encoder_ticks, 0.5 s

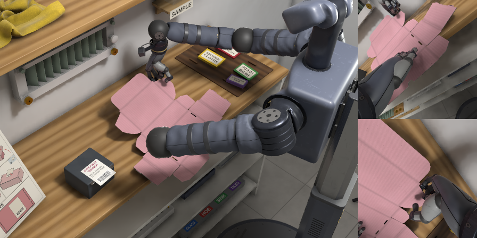R joints 63 11 -53 59 53 -102 40, 584 -90 949, -63 4 -77, 77 -6 -63, 19, tips 17 24 106, 17 71 108, 6 44 74, -10 41 66, -21 39 59. L joints 67 17 -130 131 2 -95 119, 299 22 844, 11 -4 -99, -96 25 -11, 29, tips 55 -104 74, 26 -141 100, 4 -156 99, -18 -145 97, -40 -123 85. Torso joints 758. Base. Camera -164 1223 2268, 33 -63 -70, -87 -50 5
2770,2179,1441,2724,2651,886,2506,19,17,24,106,17,71,108,6,44,74,-10,41,66,-21,39,59,2809,2239,573,3541,2074,967,3399,29,55,-104,74,26,-141,100,4,-156,99,-18,-145,97,-40,-123,85,758,0,0,2048

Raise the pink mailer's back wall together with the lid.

2744,2208,1427,2798,2635,913,2542,18,17,24,106,17,69,107,6,44,74,-10,41,66,-21,39,60,2756,2258,582,3485,2041,1010,3375,19,55,-103,75,28,-144,95,5,-153,103,-18,-146,95,-40,-123,85,758,0,0,2048
